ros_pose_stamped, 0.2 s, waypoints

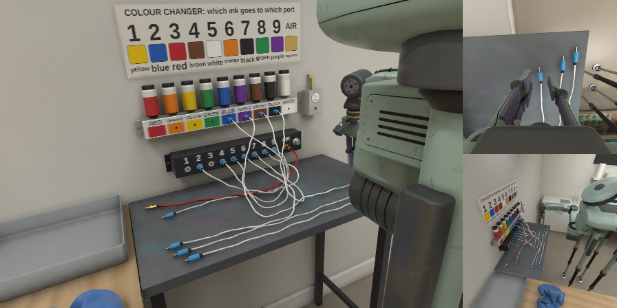R 575 -304 76, 0 -13 -99, -100 5 0, 30. Base. Camera -10 360 416, 88 -35 -33, -40 -91 -8
pose: {position: {x: 0.5746, y: -0.3039, z: 0.0763}, orientation: {x: 0.687, y: -0.723, z: 0.045, w: 0.046}}
gripper: {position: 0.0298}
base: {forward: 0.0000, left: 0.0000, turn_left: 0.000}

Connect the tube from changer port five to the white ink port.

pose: {position: {x: 0.5743, y: -0.2818, z: 0.0565}, orientation: {x: 0.686, y: -0.724, z: 0.046, w: 0.046}}
base: {forward: -0.0002, left: -0.0003, turn_left: 0.000}
